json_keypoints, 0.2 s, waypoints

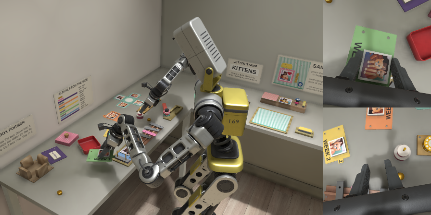R 405 -272 102, 55 -8 -83, -14 -99 0, 30. L 528 139 101, 56 7 -82, 13 -99 0, 54. Base. Camera 142 1226 1007, 9 -86 -50, -99 -11 3
{"right": {"points": [338.5, -262.4, 201.5, 408.3, -247.0, 102.0, 401.5, -296.1, 101.9]}, "left": {"points": [460.5, 130.6, 199.6, 533.3, 102.7, 101.1, 523.3, 176.1, 100.8]}, "base": [0.0, 0.0, 0.000]}

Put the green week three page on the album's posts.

{"right": {"points": [338.7, -261.2, 201.4, 408.7, -247.1, 101.8, 401.1, -296.0, 101.9]}, "left": {"points": [445.7, 97.5, 199.7, 521.8, 83.1, 101.3, 500.5, 151.9, 101.1]}}
